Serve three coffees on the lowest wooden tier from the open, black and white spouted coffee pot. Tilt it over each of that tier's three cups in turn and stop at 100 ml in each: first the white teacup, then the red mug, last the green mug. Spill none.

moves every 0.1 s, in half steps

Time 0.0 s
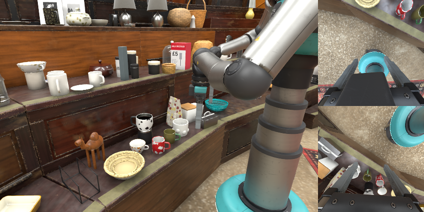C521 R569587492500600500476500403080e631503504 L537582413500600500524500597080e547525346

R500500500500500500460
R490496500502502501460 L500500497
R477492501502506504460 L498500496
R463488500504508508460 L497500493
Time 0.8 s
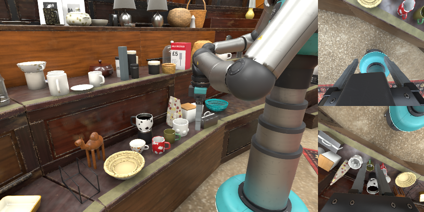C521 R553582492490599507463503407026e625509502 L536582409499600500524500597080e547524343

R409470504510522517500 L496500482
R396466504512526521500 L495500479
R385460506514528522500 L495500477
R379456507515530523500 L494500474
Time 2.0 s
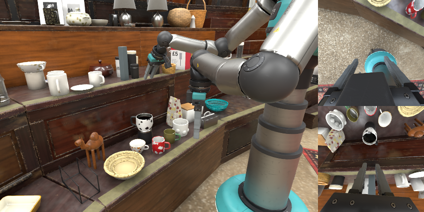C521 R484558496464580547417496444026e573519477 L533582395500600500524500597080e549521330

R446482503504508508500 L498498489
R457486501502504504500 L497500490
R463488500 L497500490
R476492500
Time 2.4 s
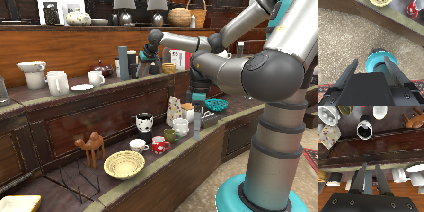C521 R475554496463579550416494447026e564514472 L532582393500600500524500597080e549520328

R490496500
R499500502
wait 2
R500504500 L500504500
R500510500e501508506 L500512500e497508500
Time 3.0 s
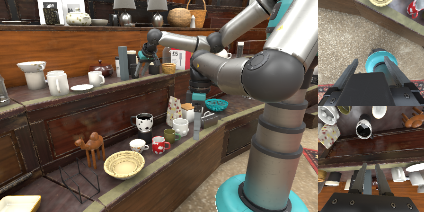C521 R474554496463579550416494447026e563513472 L532582393500600500524500597080e549520328

R500522500e501520506 L500522500e497520500
R500532500e500532503 L500530500e498532499
R500540500e500540500 L500540500e500540500
R500550500e501544498 L500550500e502544501
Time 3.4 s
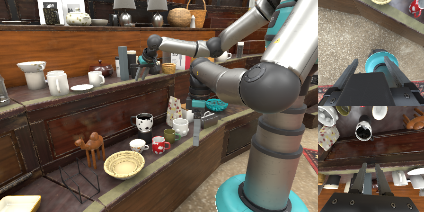C521 R474561496463579550416494447026e563519472 L532589393499600500524500597080e549526328

R500552500e501544498 L500552500e502544501
R501548498e501544498 L500548500e502544501
R500544500e500542500 L500544500e500542500
R500542500e500542500 L500542500e500542500
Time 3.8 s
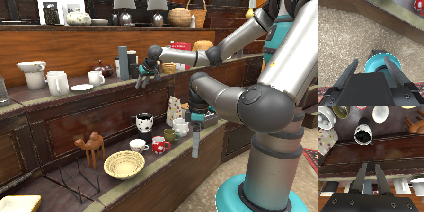C521 R475572496463579550416494447026e563529472 L532600393500600500524500597080e549536328

R500542500e500542500 L500542500e500542500
R500540500e500542500 L500538500e500542500
R500540500e500542500 L500540500e500542500
R500542500e500542500 L500542500e500542500
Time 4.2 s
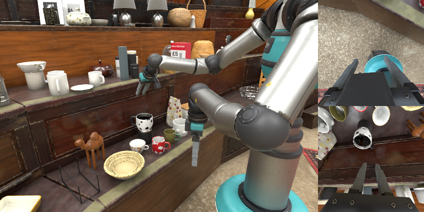C521 R474581496463579550416494447026e563538472 L532609393500600500524500597080e549545328

R500540500e500542500 L500542500e500542500
R500540500e500542500 L500540500e500542500
R500540500e500542500 L500540500e500542500
R500542500e500542500 L500540500e500540500
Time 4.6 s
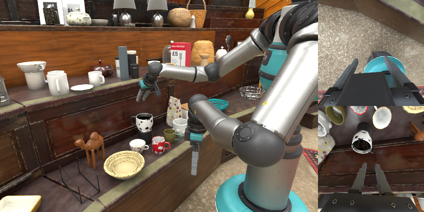C521 R475589496463579550416494447026e563547472 L532617393500600500524500597080e549554328

R500540500e500540500 L500540500e500540500
R500540500e500540500 L500540500e500540500
R500540500e500540503 L500540500e500540500
R500540500e500540503 L500540500e500540500
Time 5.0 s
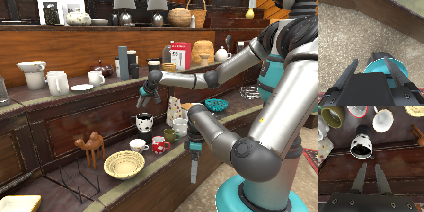C521 R475599496463579550416494447026e563556472 L532627393500600500524500597080e549563328

R500540500e500542500 L500542500e500540500
R500538500e500542500 L500538500e498540499
R500530500e499540502 L500530500e497538498
R500518500e499526502 L500518500e498526499
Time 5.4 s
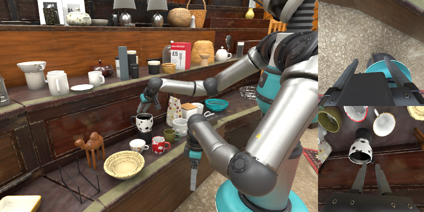C521 R475607496463579550416494447026e563564472 L532634393500600500524500597080e549571328

Re499510502 Le500510500
hold
hold
hold
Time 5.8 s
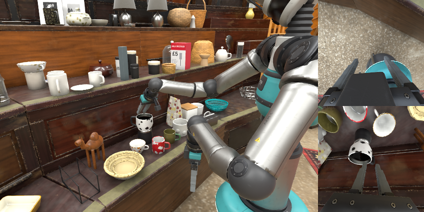C521 R475607496463579550416494447026e563566472 L532635393499600500524500597080e549572328

R493514510502500501500
R486528517503498502500
R481536523505498503500
R480538525507500505500
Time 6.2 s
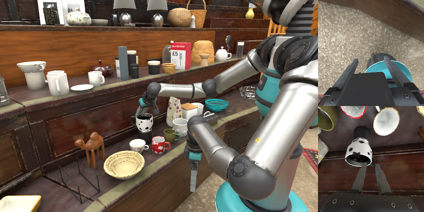C521 R472613500462577552416494446026e562565471 L532635393499600500524500597080e549572328

R479538527505500503500
R479536522
R485530521
R487522515
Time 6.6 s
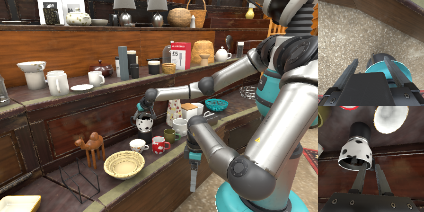C521 R468620505461575553416494446026e557561468 L532635393499600500524500597080e549572328

R492514511
R497510505
R498506503
hold
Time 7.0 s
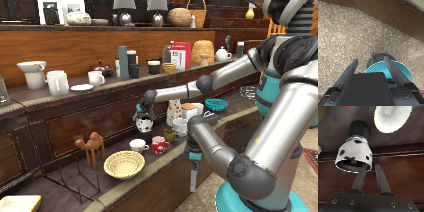C521 R467622506461575553416494446026e555559466 L532635393500600500524500597080e549572328

R500500500
R501500498500500500474
hold
hold
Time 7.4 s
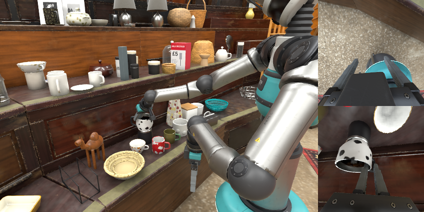C521 R467622506461575553416494446011e555559466 L532635393500600500524500597080e549572328

hold
hold
R498500499
hold
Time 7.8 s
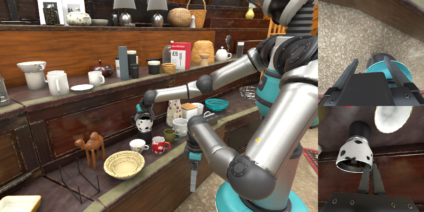C521 R467622506461575553416495446007e555559466 L532635393499600500524500597080e549572328

hold
R501500496500492500500
R505500493500484500500
R509500494500480500500
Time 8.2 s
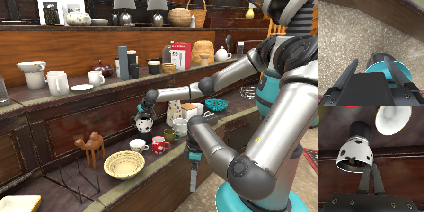C521 R468622505457576550420494440007e558562468 L532635393500600500524500597080e549572328

R510500493500476500500
R513500492500470500500
R517500490500466500500
R519500487502460501500
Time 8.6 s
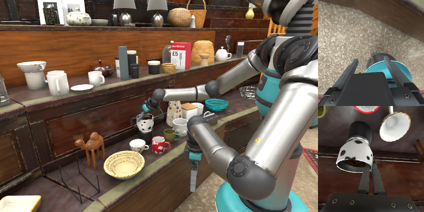C521 R470622503449576540433494426007e568568476 L532635393500600500524500597080e549572328

R523500485502452501500
R528502485502446501500
R532502486502442501500
R536502487500438500500e555478564
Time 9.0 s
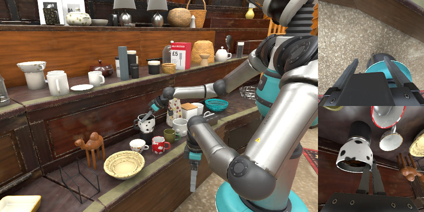C521 R477622499436575515471494404007e580569487 L532635393500600500524500597080e549572328

R541502487501434498500e546468563
R541504490501434498500e536466550
R542504493501434498500
R542504500501438498500
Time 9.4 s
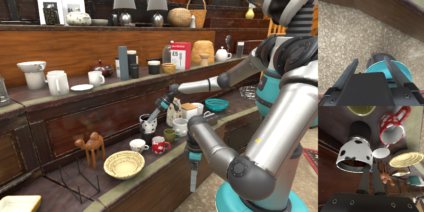C521 R484622497436575486514494401007e588562498 L532635393500600500524500597080e549573328

R539504501501442498500
R534504504500446500500
R531504505500450500500
R525502506502456501500
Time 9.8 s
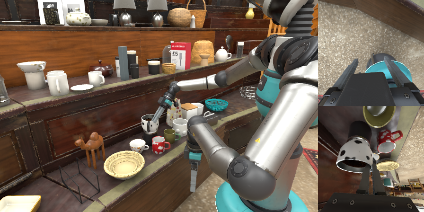C521 R492622497448575460555494417007e585560498 L532635393499600500524500597080e549573328

R521502505502462501500
R517502504500468500500
R514502505500474500500
R512504504500478500500
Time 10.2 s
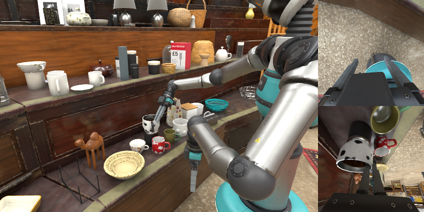C521 R496622498458575450572494431007e577557496 L532635393499600500524500597080e549573328

R510502503500482500500
R506502502500490500500
hold
hold
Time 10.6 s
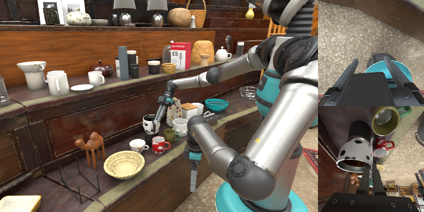C521 R497622498461575447576494436007e572555494 L532635393499600500524500597080e549573328

hold
hold
hold
hold
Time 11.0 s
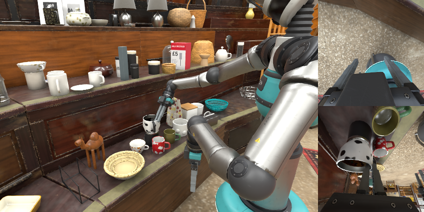C521 R497622498461575447576494436007e572555494 L532635393500600500524500597080e549573328

hold
hold
hold
hold
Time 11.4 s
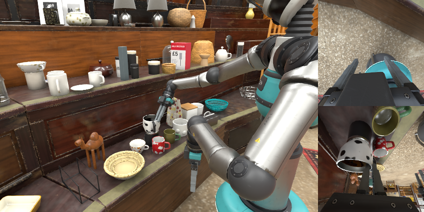C521 R497622498461575447576494436007e572555494 L532635393500600500524500597080e549573328

R502502501500500500519
hold
hold
hold
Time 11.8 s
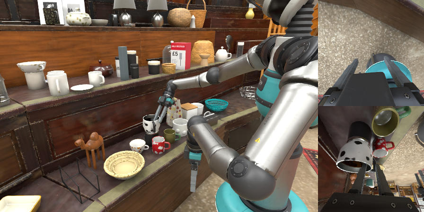C521 R497622499461575447576494436026e572555494 L532635393500600500524500597080e549573328

R500498500
R504492505
R507484510503498500500
R510478510511494498500
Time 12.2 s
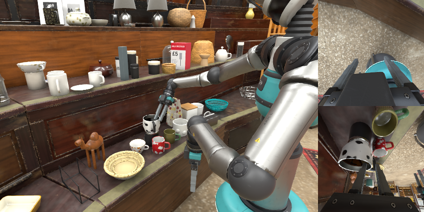C521 R498620500462576448577495436026e574554495 L532635393500600500524500597080e549573328

R511478505523488495500
R510480497540480492500
R507486487558472487506
R501496471576462483500
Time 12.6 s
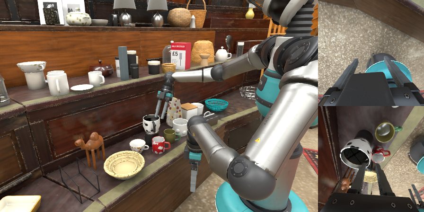C521 R500616498476593473587509452032e580552500 L532635393500600500524500597080e549573328

R494508457590452481500
R486518448598448479500
R482524450600450480500
R480524459590456483500
